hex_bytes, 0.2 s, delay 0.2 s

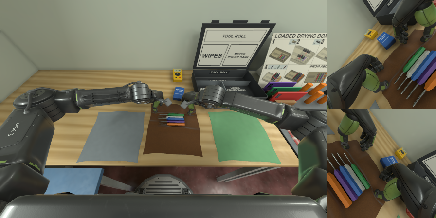R 124 489 382, 0 100 1, -36 -1 93, 37, tips 14 21 124, 21 73 126, 4 73 125, -12 75 122, -28 76 109. L -29 490 394, 1 100 1, -38 1 -93, 38, tips 15 -20 124, 21 -73 125, 4 -73 125, -13 -74 122, -27 -76 109. Base. Head 0 52. Camera 504, 0 79 61, 100 0 0

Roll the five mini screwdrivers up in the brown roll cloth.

800800800800800800D0A80D8A17D88007AB7ED8007D07F88007F38008007F3800800800800800800800DD680D7347C08008717E080084B7E680080D800800800800800800800800800
